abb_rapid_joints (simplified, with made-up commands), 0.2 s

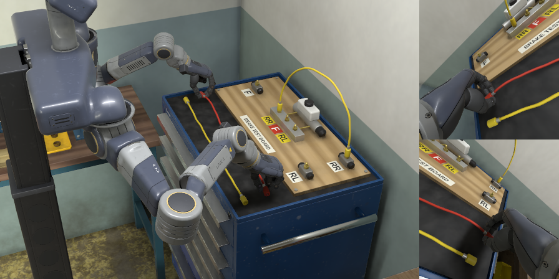R joints 71 81 -95 114 53 -61 51, 479 -253 43, 1 5 -100, 100 0 1, 9, tips 16 37 124, 24 60 125, 6 61 125, -10 42 56, -22 42 51. L joints 68 47 -72 113 33 -83 25, 490 272 42, 6 2 -100, -100 -2 -6, 9, tips 16 -36 124, 23 -59 125, 7 -61 125, -10 -43 56, -22 -42 50. Torso joints 637. Base. Camera -105 -1406 1124, 28 76 -58, 94 -35 -1
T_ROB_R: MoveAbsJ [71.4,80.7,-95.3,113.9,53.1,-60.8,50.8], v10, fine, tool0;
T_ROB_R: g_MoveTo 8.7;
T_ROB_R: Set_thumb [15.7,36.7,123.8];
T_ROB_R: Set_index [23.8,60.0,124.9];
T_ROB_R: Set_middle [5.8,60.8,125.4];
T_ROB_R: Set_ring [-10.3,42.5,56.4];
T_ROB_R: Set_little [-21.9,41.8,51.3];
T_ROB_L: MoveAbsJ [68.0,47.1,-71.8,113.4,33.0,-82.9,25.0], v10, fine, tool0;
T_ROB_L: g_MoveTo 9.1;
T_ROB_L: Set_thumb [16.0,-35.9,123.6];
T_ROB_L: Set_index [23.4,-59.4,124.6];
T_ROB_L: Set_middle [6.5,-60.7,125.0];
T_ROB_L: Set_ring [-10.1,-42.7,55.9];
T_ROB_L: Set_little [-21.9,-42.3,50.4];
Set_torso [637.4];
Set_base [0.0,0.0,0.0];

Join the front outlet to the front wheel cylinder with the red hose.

T_ROB_R: MoveAbsJ [74.7,78.5,-92.0,111.0,62.2,-55.7,45.2], v80, fine, tool0;
T_ROB_R: g_MoveTo 0.0;
T_ROB_R: Set_thumb [17.5,55.4,116.8];
T_ROB_R: Set_index [22.3,52.3,122.3];
T_ROB_R: Set_middle [5.4,49.5,120.7];
T_ROB_R: Set_ring [-10.6,42.3,56.6];
T_ROB_R: Set_little [-21.2,41.0,52.0];
T_ROB_L: MoveAbsJ [69.0,45.4,-68.7,113.5,34.9,-80.4,26.4], v80, fine, tool0;
T_ROB_L: g_MoveTo 0.0;
T_ROB_L: Set_thumb [16.0,-47.3,119.6];
T_ROB_L: Set_index [22.8,-53.5,122.6];
T_ROB_L: Set_middle [5.8,-53.6,122.0];
T_ROB_L: Set_ring [-10.2,-42.9,55.8];
T_ROB_L: Set_little [-21.4,-41.9,51.2];
Set_base [0.1,0.0,0.0];
